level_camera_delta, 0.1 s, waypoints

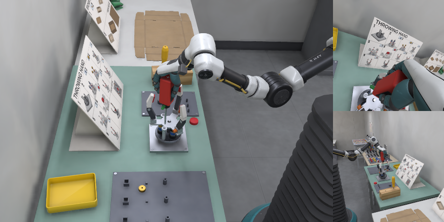R 40 738 943, 1 100 -1, -90 1 44, 36, tips 16 21 124, 21 72 126, 4 72 125, -12 69 122, -27 68 109. Base. Camera 1013, 4 66 75, 100 -6 0

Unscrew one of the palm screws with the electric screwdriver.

R500501500500501500486t502540484i500477493m500488496r501494499l500500500 B500500500
